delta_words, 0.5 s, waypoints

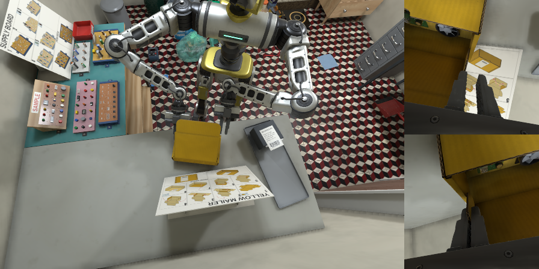R -98 822 263, -9 62 -78, 99 -3 -13, 2. L 122 787 283, -10 61 -78, 99 0 -12, 15. Base. Camera 935, 3 95 32, 100 -3 0

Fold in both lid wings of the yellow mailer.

R down 1 tipaway 0 close 2 L right 25 up 62 near 18 tipaway 16 tipright 2 open 13 B500500500
